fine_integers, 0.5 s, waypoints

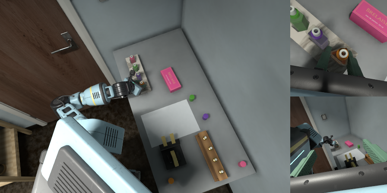R 379 -50 442, -15 99 -7, 99 15 -2, 110. L 161 635 61, 37 52 -77, 82 -58 0, 35. Base. Camera 365 127 1171, -14 36 -92, 99 11 -11
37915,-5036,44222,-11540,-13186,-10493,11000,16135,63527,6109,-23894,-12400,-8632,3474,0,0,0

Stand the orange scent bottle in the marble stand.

37890,-5030,44247,-11537,-13187,-10494,11000,16139,63529,5224,-23891,-12400,-8639,2472,-13,3,0
